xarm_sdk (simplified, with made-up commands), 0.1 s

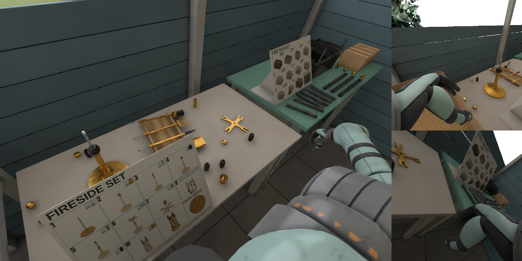R 147 -788 96, 0 0 -100, 63 -78 0, 29, tips 12 18 104, 17 61 105, 3 60 105. L 458 358 322, -11 -64 -76, -99 17 0, 46, tips 13 -10 105, 18 -68 105, 3 -69 105. Base. Head -39 44. Camera 95 -52 702, 51 -46 -73, -63 -78 5
right.set_servo_cartesian([147.3, -788.1, 95.8, 179.8, 0.0, 39.0])
right.set_gripper_position(309)
right.move_thumb(12.3, 18.4, 104.4)
right.move_index(17.3, 60.6, 105.3)
right.move_middle(2.9, 60.0, 105.0)
left.set_servo_cartesian([458.4, 357.9, 322.0, 179.9, -40.2, -99.8])
left.set_gripper_position(487)
left.move_thumb(12.8, -9.8, 104.7)
left.move_index(17.8, -68.4, 105.4)
left.move_middle(3.3, -68.9, 105.2)
base.move(0.0, 0.0, 0.0)
head.move(-38.9, 43.5)

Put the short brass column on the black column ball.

right.set_servo_cartesian([147.9, -787.8, 101.2, 179.8, 0.0, 39.0])
right.set_gripper_position(328)
right.move_thumb(12.4, 16.4, 104.4)
right.move_index(17.3, 62.6, 105.3)
right.move_middle(3.4, 62.5, 105.0)
left.set_gripper_position(494)
left.move_thumb(12.9, -9.5, 104.7)
left.move_index(17.8, -67.7, 105.4)
left.move_middle(3.3, -69.0, 105.2)
base.move(0.1, 0.2, 0.0)
